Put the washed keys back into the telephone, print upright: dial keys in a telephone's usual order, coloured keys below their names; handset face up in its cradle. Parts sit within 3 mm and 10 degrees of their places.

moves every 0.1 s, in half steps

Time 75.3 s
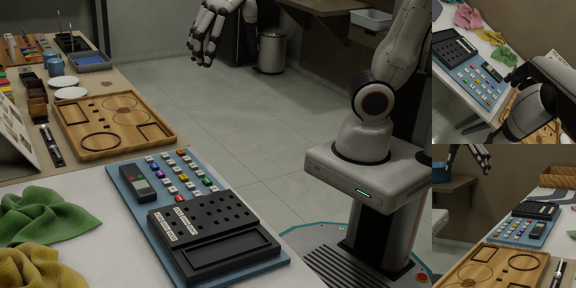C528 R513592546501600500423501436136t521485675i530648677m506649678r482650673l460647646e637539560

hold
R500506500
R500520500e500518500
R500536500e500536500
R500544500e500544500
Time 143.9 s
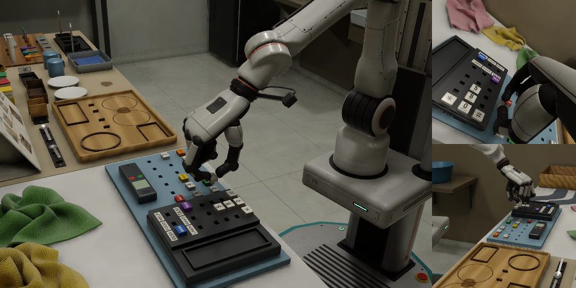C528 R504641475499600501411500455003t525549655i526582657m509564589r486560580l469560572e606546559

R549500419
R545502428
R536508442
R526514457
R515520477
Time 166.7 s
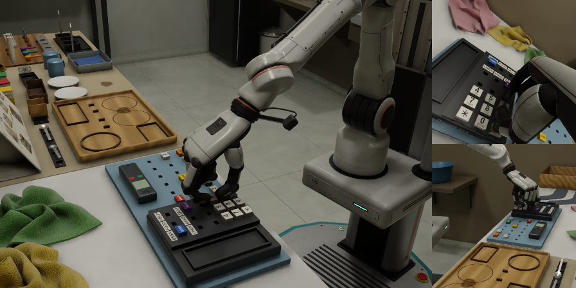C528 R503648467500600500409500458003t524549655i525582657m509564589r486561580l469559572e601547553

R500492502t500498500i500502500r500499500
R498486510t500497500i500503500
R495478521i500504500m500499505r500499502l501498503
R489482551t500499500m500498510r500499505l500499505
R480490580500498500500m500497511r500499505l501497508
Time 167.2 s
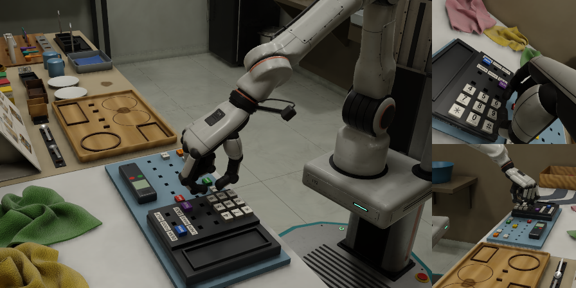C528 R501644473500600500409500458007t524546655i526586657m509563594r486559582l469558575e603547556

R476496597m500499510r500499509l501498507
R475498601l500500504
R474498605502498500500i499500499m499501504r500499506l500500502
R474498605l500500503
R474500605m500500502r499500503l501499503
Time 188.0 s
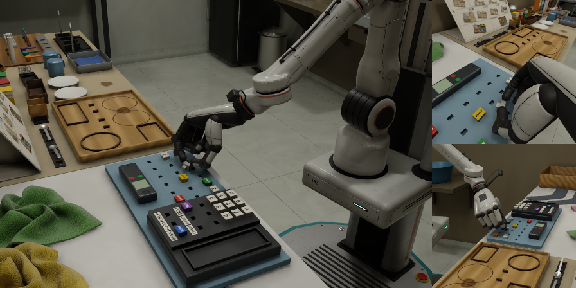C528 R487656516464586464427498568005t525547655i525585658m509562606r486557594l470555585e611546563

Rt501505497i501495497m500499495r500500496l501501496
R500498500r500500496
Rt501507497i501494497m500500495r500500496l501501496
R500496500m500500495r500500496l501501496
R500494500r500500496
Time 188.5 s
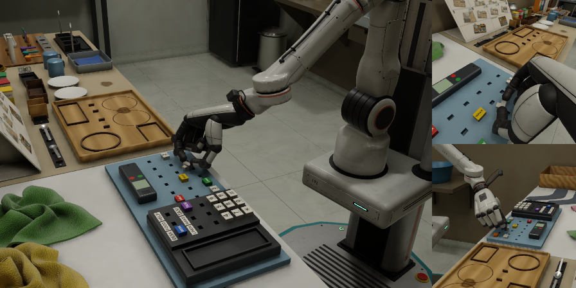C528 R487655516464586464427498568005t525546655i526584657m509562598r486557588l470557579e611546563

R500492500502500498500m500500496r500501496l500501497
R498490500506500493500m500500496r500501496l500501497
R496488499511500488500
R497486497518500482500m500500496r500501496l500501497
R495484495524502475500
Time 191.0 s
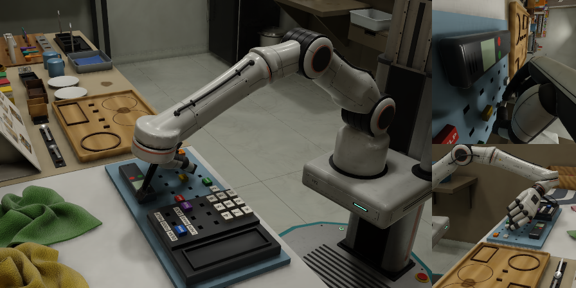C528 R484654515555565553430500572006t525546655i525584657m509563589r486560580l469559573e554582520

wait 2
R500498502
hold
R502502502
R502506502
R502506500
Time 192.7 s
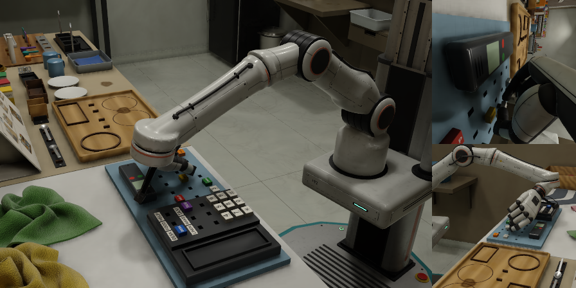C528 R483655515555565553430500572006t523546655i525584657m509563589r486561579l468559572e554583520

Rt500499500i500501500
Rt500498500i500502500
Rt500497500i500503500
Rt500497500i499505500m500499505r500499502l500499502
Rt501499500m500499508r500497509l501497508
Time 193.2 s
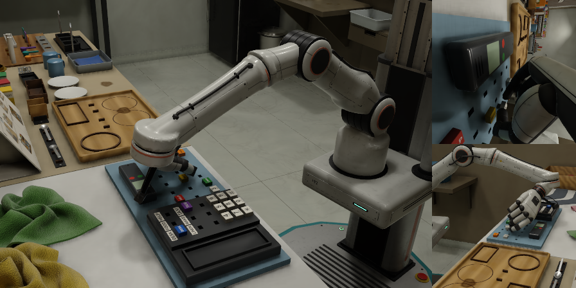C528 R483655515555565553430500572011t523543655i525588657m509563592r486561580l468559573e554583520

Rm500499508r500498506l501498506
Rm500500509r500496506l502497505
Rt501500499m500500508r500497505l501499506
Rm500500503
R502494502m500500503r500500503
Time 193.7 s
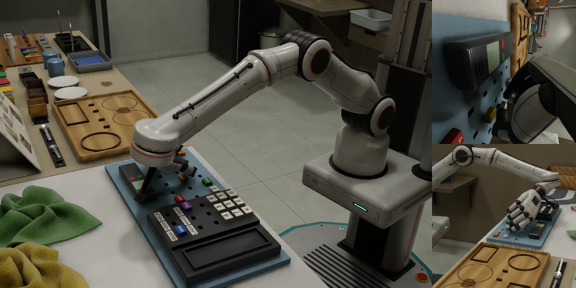C528 R483655515555565553430500572011t525543655i525590657m509562603r486556590l470555583e554583520

R502488502r500501502
R502482502r500501502
R502480500495500503500r500501502
R503484503487500513500m500500501r500500502l500500501
R507488506478500524500
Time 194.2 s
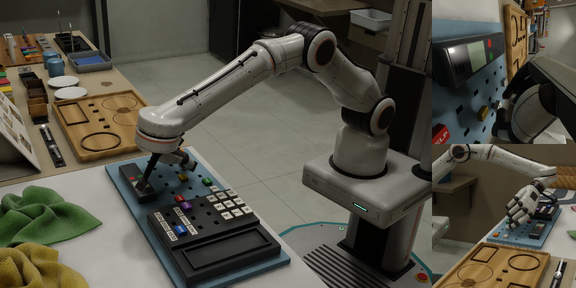C528 R483652515550571549430500572011t525543654i525590657m509562605r486557593l469556584e556578522

R509492504473500529500
R510494502473500529500l501500500
R510494502473500529500
R509494504471502528500
R509494504471502528500
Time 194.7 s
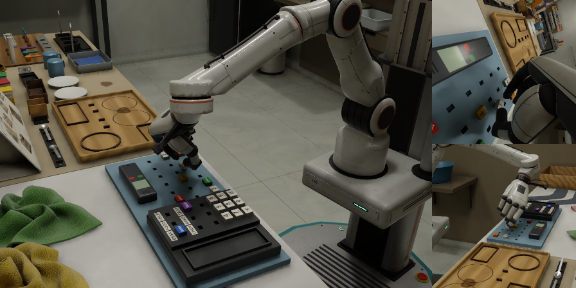C528 R485652515529592527430501572011t525543654i525590657m509562605r486557594l470556585e571561534

R507494506473500529500
R507494506475500529500
R509496506473500529500
R509496506473500529500
R507496506478500524500
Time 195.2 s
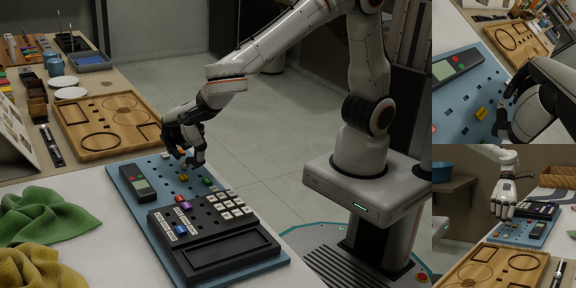C528 R485652515503600503430500572011t525543654i525590657m509562605r486557594l470556585e588551547

R503496503489500512500
hold
hold
R502500502500500500500
hold
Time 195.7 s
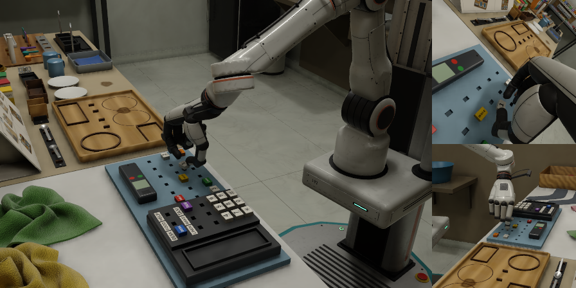C528 R485652515500600500430500572011t525543654i525590657m509562605r486557594l470556585e591550549

hold
R495504505500496500500t500501500
R492510508500492502500
R496512507
R499510504500498500500
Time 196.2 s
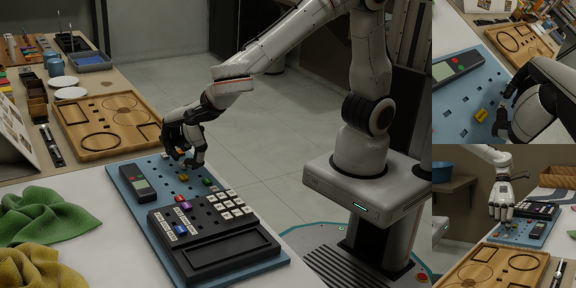C528 R484654516500600500428500569010t525544654i525590657m509562605r486557594l470556585e591550550

R500506502
R502504500
hold
hold
hold
Rt500504500i501494499
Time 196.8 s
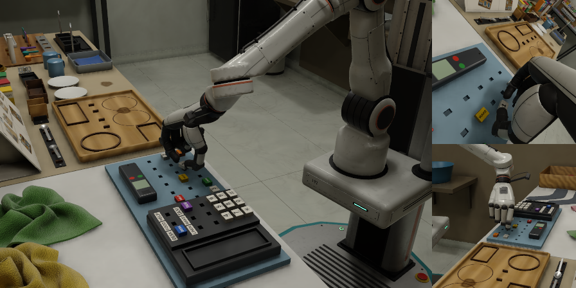C528 R484655516500600500427500569010t525544654i525590657m509562605r486557594l470556585e591550549

hold
Ri501495500
Rt499503500i500495500
Rt500500499i500499499
Rt500502498i500497498m500500497r500501497l500500497
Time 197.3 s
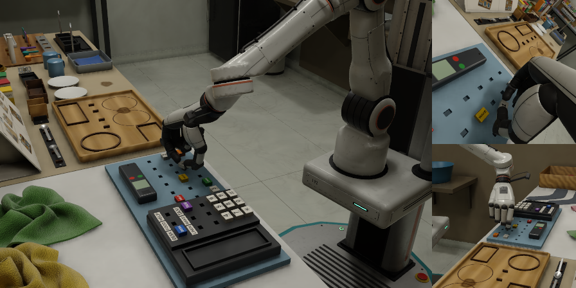C528 R484655516500600500427500569005t524547655i525585657m509562605r486557594l470556585e591550549

Rt501504497i501495497m500499495r500500496l501500496
Rr500500496
R500490502t501506498i501494498m500500495r500500496l501501496
R500474502m500500495r500500496
R505456489r500500496l501501497
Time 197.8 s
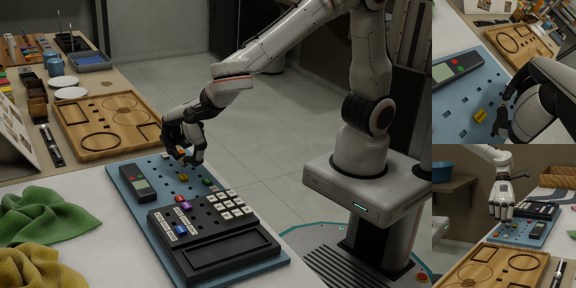C528 R484652515500600500427500569005t525546654i525585657m509561597r486557587l470557579e591549550

R512444466m500500496r499501496l500501497
R520444439m500500496r499501496l500501497
R527458418500502500500
R530476404500506500500m500501496r500501497l500501497
R533488401500510498500
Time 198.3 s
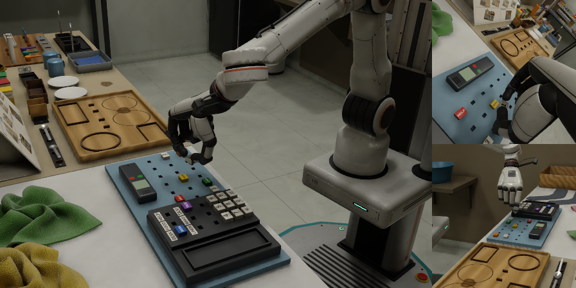C528 R490641495499600501430499571005t525546655i525585657m509562591r486558582l469558574e592550545

R533496399498514498500
R531500398498514498500i501494497m500502498r499502498l500501498
R531500398498514498500
R533500399498514498500
R530502404498514500500r500502499
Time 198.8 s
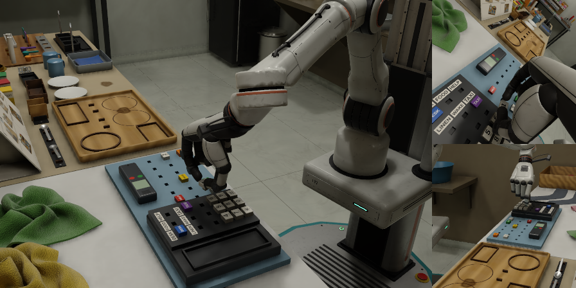C528 R499640468499600501440499580007t525546655i525585657m509564589r485560580l469560572e584558528

R529504408498514500500
R526506422498514500500
R519514441498512498500
R513520462498512498500
R506520481498514500500
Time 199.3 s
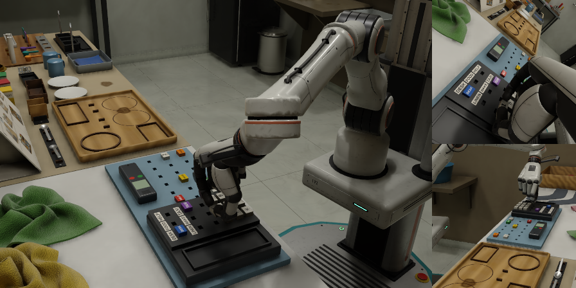C528 R504644451500600501451499587007t525546655i525585657m509564589r486561579l469560572e580569512

R501514494498512500500
hold
hold
hold
R502498502
R502500502
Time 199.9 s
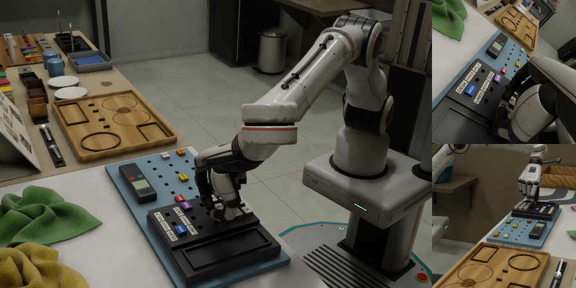C528 R504645450500600500455500589007t525546655i525585657m509564589r486561579l469560572e578571510

R500504500500502500500
R500506500500504500500
R500506502
R500506502
R502510502
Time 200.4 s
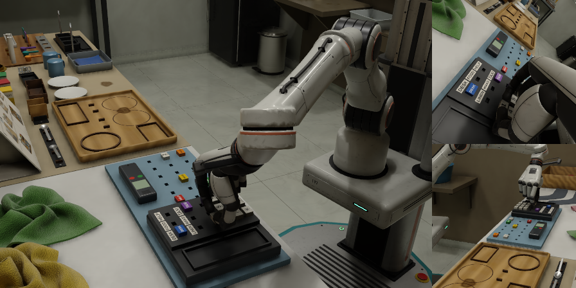C528 R504647450500600500456500590007t525546655i525585657m509564589r486561579l469560572e578572510

R502510502
R502508502
hold
hold
hold
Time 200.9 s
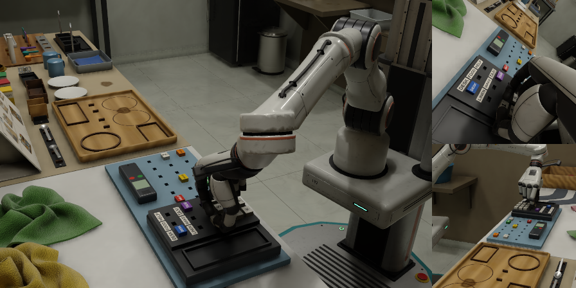C528 R504649450500600500456500590007t525546655i525585657m509564589r486561579l469560572e578572510

Rt500505498i501495498
R502496502t500502499i500498499
Rt500499500i500501500
R500492502
R499484504
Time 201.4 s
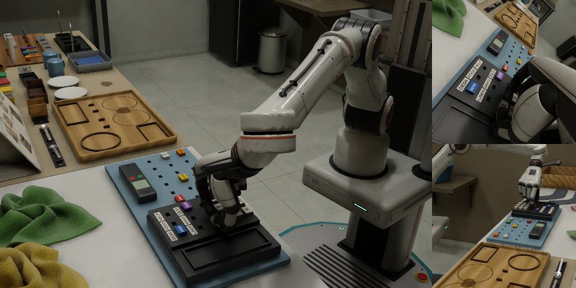C528 R505648450500600500456500590007t525546655i525585657m509564589r486561579l469560572e578572510

R498474510500496500500t500501500i500501500m500499504r500499502l500499502
R490468528500482500500t500501500m500499508r500495505l501496504
R480470553500470500500m500499508r500497509l500498506
R473480574498464500500m499500509r500499505l502497506
R469492583498462500500m499500508r500500504l501499508
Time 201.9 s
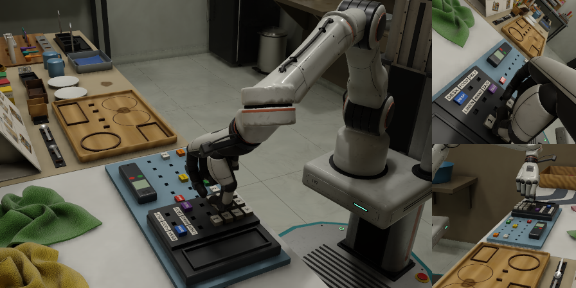C528 R500642460500600500439500580006t525547655i525586657m509563598r486557587l469556578e582562521

R468498587500462502500m500499507r500500503
R468498589500464502500m500499505l500501504
R468496589500464502500r500500503l500500502
R468496589500464502500r500500503
R468496587500464502500r500500503
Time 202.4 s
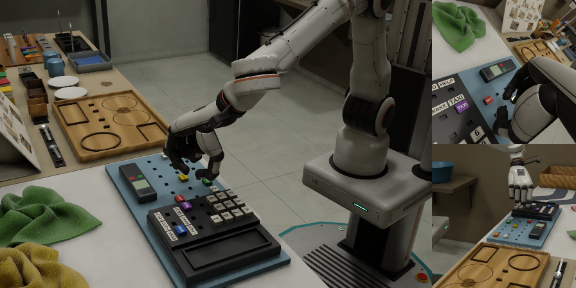C528 R491642483501600500415501553006t525547655i525586657m509561605r486557591l469555584e591551542

R468498587500462502500r500500503
R468498589499462504500l501500500
R468496589499464504500
R466498589502464502500
R466500589502464502500
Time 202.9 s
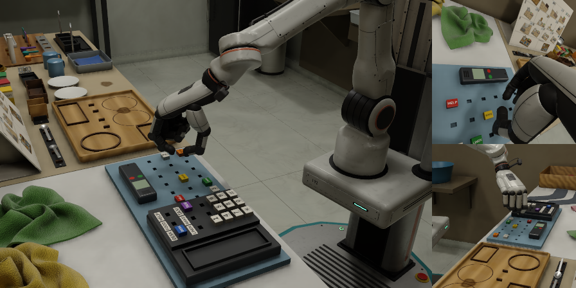C528 R482642507501600500402501519006t525547655i525586657m509561605r486557594l470555585e600547556

R469506583500466502500
R470512577500466502500
R475520566500468502500
R479526555500470502500
R484530542500470502500
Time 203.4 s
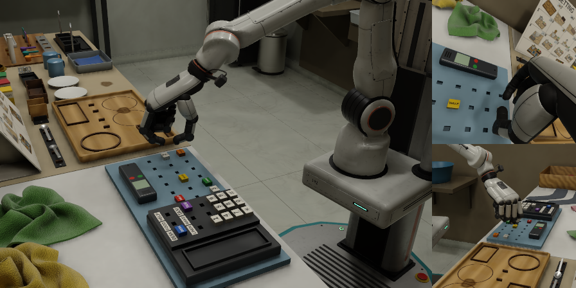C528 R474647526501600500401501486006t525547655i525586657m509561605r486557594l470555584e600547560

R490532528500470502500
R494530517500468502500
R498524510500466502500
R499516504500468502500
R500506500500480502500
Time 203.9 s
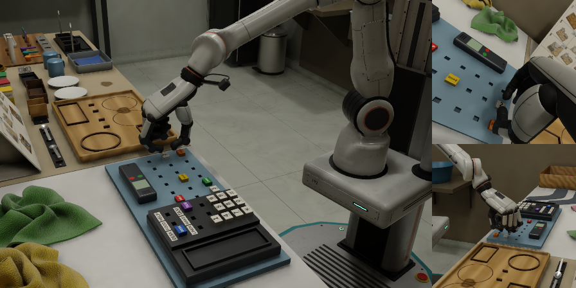C528 R473654530500600500410500457006t525547655i525586657m509561605r486557594l470555584e594548561

hold
hold
hold
hold
R498506500
R495512497
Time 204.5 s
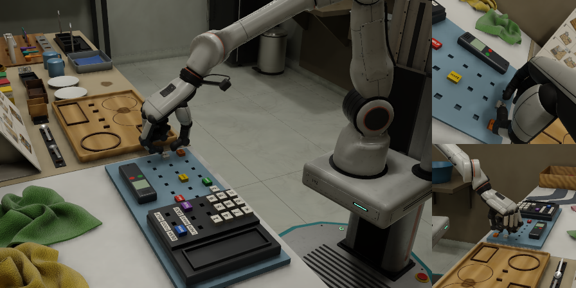C528 R472655530500600500411500454006t525547655i525586657m509561605r486557594l470555584e593548561

R495514497
R498510500
R502508500
R502504500
hold
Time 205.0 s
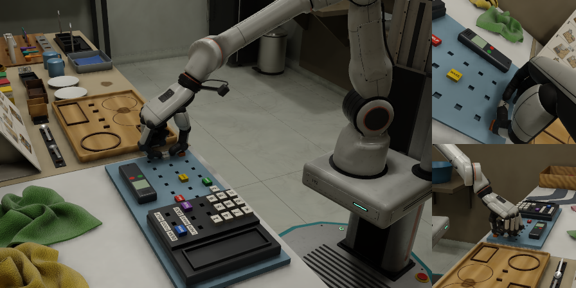C528 R471658530500600500411500454006t525547655i525586657m509561605r486557594l470555584e591549561

hold
Rt500503500i500497500
Rt499505500i500495500
hold
Rt500504500i501495500
Rt500500499i500499499
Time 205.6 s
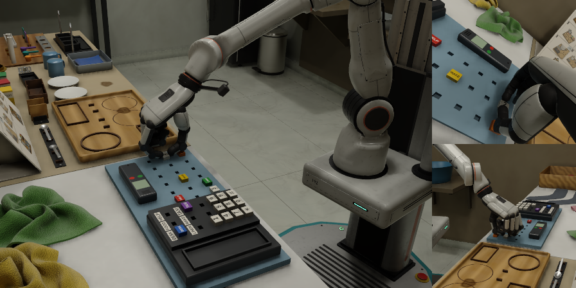C528 R471658530500600500411500454001t524550655i526583658m509561605r486557594l470555584e591549561

Rt501502498i501497498m500500498r500500498l500501498
Rt501505497i501495497m500499495r500500496l501500496
Rr500500496l501501496
R502496500t501506497i501494497m500500495r500500496l501501496
R502484500m500500495r500500496l501501496
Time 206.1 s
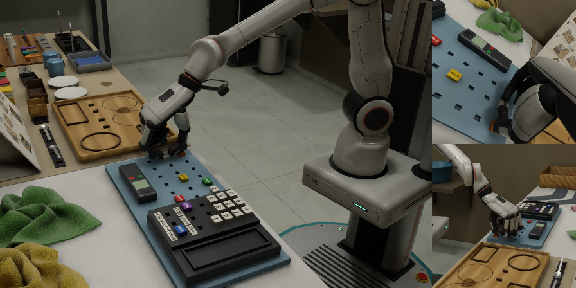C528 R472657530500600500411500454001t525549655i526583657m509561599r486557589l470557580e591549561

R503466497r500500496
R508444481m500500496r500501496l500501497
R517434461m500500496r500501496l500501497
R527442436
R535460418m500501496r499501496l500501497
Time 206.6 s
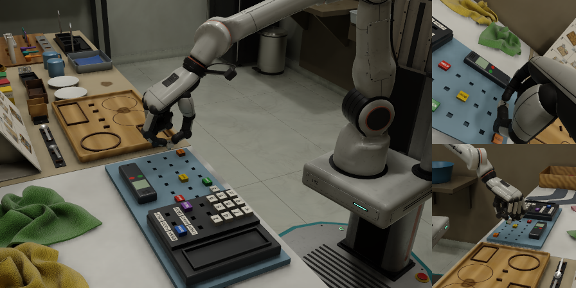C528 R476643519499600500411499454001t525549655i526583657m509561593r486558583l470558575e598547560

R539476408
R540486404498500498500
R540496404m500502498r500502498l500501499
R540498404
R540498402498502500500
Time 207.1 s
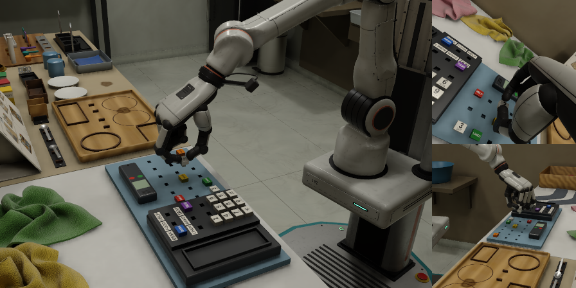C528 R487641492500600500411500455002t525549655i526583657m509564589r486560580l469559573e602547558

R540498402
R540500404
R540500406
R539500410498502500500
R535500418
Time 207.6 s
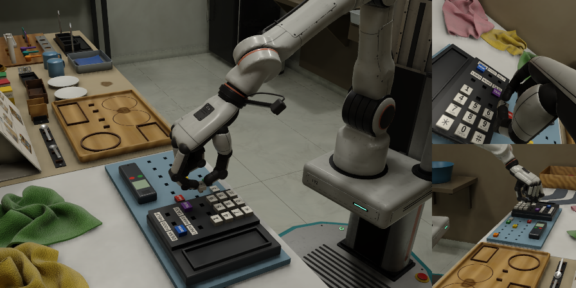C528 R497641467500600500410500457002t525549655i526583657m509564589r486560580l469559572e599548553

R528508432
R521516453
R512518474498502500500
R504516491
R502508498
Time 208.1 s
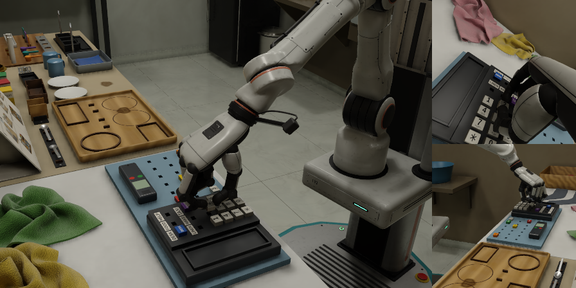C528 R501645457500600500409500458003t525549655i526583657m509564589r486560580l469559572e596549547

hold
hold
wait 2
R501502504
R501506504500498500500
R500508502
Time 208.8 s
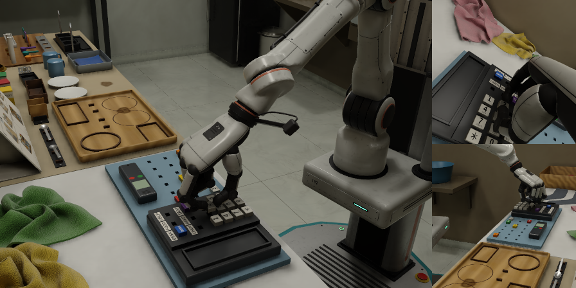C528 R501646457500600500410500457003t525549655i526583657m509564589r486560580l469559572e596549547

R500506502
R502506502
R501506504
R500504502
hold
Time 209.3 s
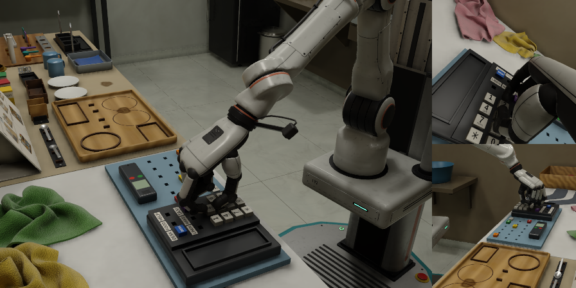C528 R501648457500600500410500457003t525549655i526583657m509564589r486560580l469559572e596549547

hold
R502498502
Rt501505498i501496498r499501499
Rt500502499i500499499r500501500
R500496502t500499500i500501500r500499500
Rt500498500r500499500
R502492502t500497500i500502500
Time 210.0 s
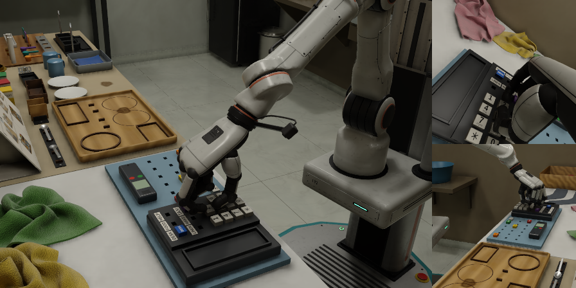C528 R501648457500600500410500457003t525549654i526583657m509564589r486560580l469560572e596549547

R502484509t500498500i499503500m500499505r500499502l500499502
R503478521m500498510r500498509l501497507
R507482549m500497511l500498505
R511490576500498500500m500499510r500499505l501498508
R513494595m500500503r500500503l501499506
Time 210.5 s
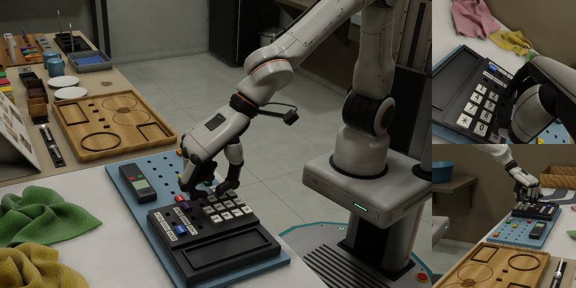C528 R502644467500600500410500456005t525547654i525586657m509561601r486557588l469557579e602547554

R514500602m500500503r500500503
R514512593500498500500m500501503
R511524576r500500503l500500501
R507534553r500500503
R503540531
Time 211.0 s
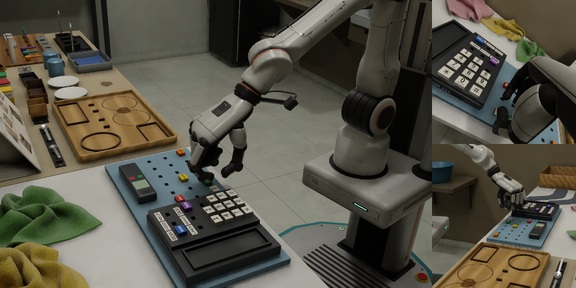C528 R505649489500600499411499455006t525547654i525587657m509562605r486557593l470556584e612546563

R501534515502498498500
R501522504
hold
hold
hold
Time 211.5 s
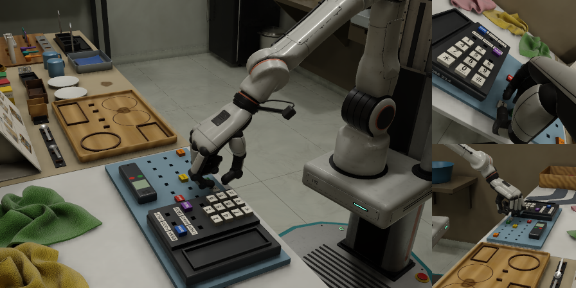C528 R506654491500600500411500454006t525547654i525587657m509562605r486557594l469556584e611546562

R494506499
R490512498
R492514498
R498510502
R502506502
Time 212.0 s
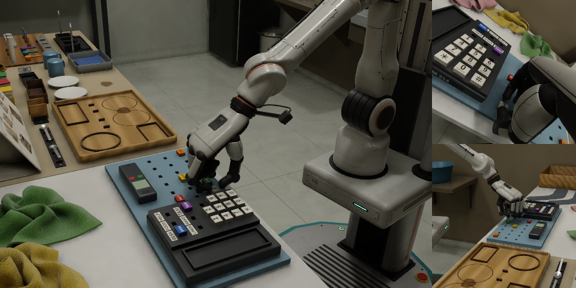C528 R504657490500600500411500454006t525547654i525587657m509562605r486557594l469556584e608546561

R502504500
hold
hold
R500498502
Rt500505500i501495500
hold
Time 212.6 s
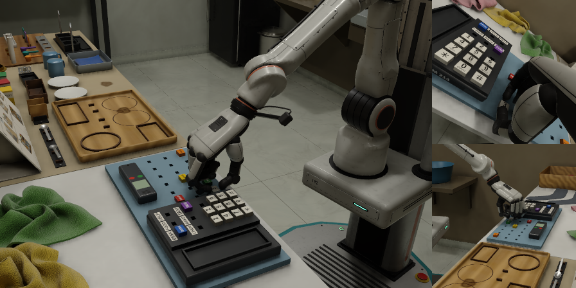C528 R504658490500600500411500454005t525547654i525586657m509562605r486557594l469556584e608546561

Ri501495500
Rt500499500i500499500
Rt500501498i500498498m500500499r500500499l501500499
Rt500504497i500496497m500500496r500500496l501500496
Rt501505497i501495497m500499495
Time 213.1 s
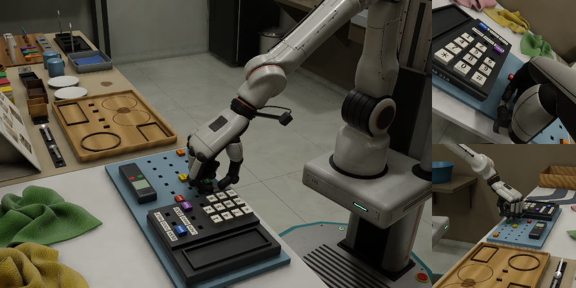C528 R504658490500600500411500454002t524549654i526582656m509562604r486557592l470556583e608546561

Rm500500495r500500496l501501496
R502490500t501506498i501494498m500500495r500500496l501501496
R502476500m500500496r500500496
R499456496t500506498m500500496r500501496l500501497
R497436487m500500496r500501496l500501497
